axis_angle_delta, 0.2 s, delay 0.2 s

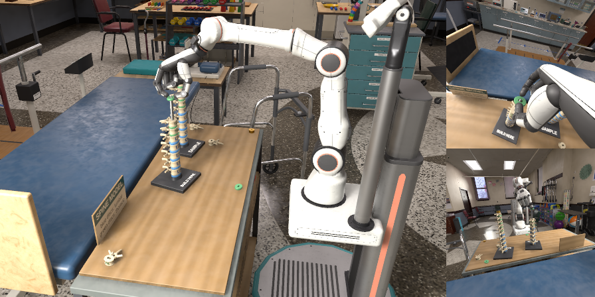R 647 6 367, 6 36 -93, 97 -25 -3, 11, tips 24 43 155, 25 87 157, 9 64 89, -14 61 80, -31 59 72. Base. Camera 231 1328 903, 15 -87 -48, -99 -17 0

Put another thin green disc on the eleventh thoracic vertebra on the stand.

position: 0.0 0.0 -4.2; rotation: 0.32 0.89 -0.31 0.1; gripper: 0.0; thumb: 0.1 0.7 -0.2; index: 0.1 -0.7 -0.3; middle: 0.0 0.0 0.0; ring: 0.0 0.0 0.0; little: 0.1 0.0 0.1
base: 0.0 0.0 0.0
